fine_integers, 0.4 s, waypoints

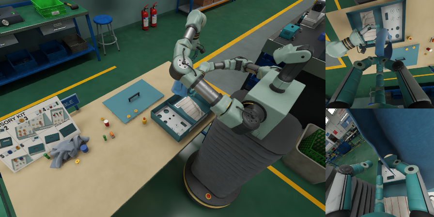R 443 45 256, -22 93 -31, 48 -17 -86, 39, tips 0 -27 146, 24 14 147, -24 14 147. L 500 51 482, 0 -1 -100, -32 95 -1, 0, tips 0 4 148, 4 -6 147, -10 -5 148. Base. Camera 18 794 1062, 42 -48 -77, -70 -71 5
44287,4538,25551,-17813,-6199,-1442,3885,0,-2738,14628,2376,1360,14675,-2387,1370,14653,49984,5135,48208,-5159,30965,-105,0,0,431,14835,443,-615,14690,-967,-517,14823,0,0,0

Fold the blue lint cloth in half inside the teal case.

44454,4584,25516,-17811,-6199,-1443,2992,0,-2338,14628,1876,1060,14675,-1987,1170,14653,49971,5115,48219,-5165,30959,-97,449,0,-1085,13974,-884,524,13729,842,519,13738,4,-2,0
